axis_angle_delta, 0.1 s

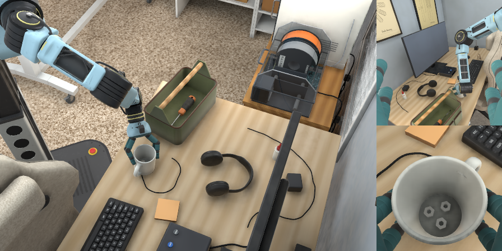R 310 -402 63, -8 -71 -69, -100 4 8, 69, tips 18 -42 131, 19 43 131, -19 42 131, -19 -41 131. L 501 118 580, -20 -98 -7, -96 21 -18, 112, tips 19 66 131, 19 -66 131, -19 -66 131, -19 66 131. Camera 156 -1197 1298, 23 56 -80, 93 -38 0

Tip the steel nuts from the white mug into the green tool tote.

right position: 0.0 0.0 0.3; rotation: -0.72 0.62 0.33 0.1; gripper: 5.3; thumb: 0.0 3.1 -0.7; index: 0.0 -4.8 -1.4; middle: 0.0 -4.6 -1.4; ring: 0.0 4.7 -1.5
left position: 0.0 0.0 0.0; rotation: 0.91 -0.39 0.12 0.1
